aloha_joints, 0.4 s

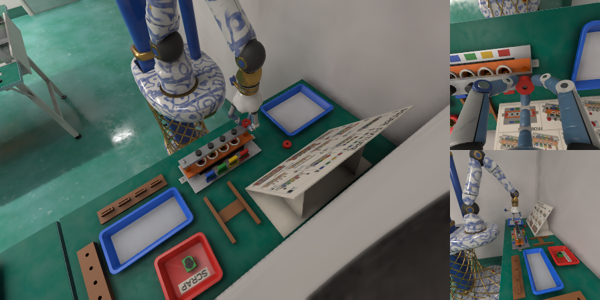R joints -16 13 0 128 0 39 -38, 392 93 118, 0 0 -100, 59 81 0, 26, tips 0 -21 146, 18 10 145, -18 12 145. Torso joints 519. Base. Camera 746 -204 678, -46 26 -85, 57 82 -5
[-0.275, 0.235, -0.003, 2.227, 0.001, 0.684, -0.668, 0.18, 0.000, -0.021, 0.146, 0.018, 0.010, 0.145, -0.018, 0.012, 0.145, 0.519, 0.000, 0.000, 0.000]

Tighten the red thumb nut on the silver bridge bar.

[-0.407, 0.234, -0.146, 2.230, 0.050, 0.688, 0.192, 0.08, 0.000, -0.012, 0.142, 0.008, 0.004, 0.140, -0.008, 0.003, 0.140, 0.520, 0.000, 0.000, 0.000]
